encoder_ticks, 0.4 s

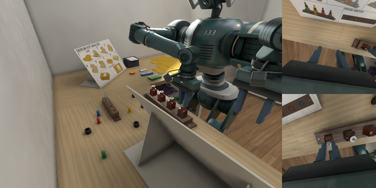R joints 100 -8 -99 99 -82 78 -75, 297 122 100, 0 0 -100, 0 -100 0, 18. L joints 93 91 -74 132 103 -104 42, 292 362 193, 1 0 -100, 0 -100 0, 47. Torso joints 362. Base. Camera 708 501 454, -41 -77 -49, -87 49 -4
3182,1962,921,3169,1112,2939,1192,18,3104,3089,1210,3545,3214,865,2524,47,362,0,0,2048

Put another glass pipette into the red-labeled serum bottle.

3206,1984,951,3174,1140,2966,1176,24,3104,3088,1210,3544,3214,865,2525,47,362,0,0,2048
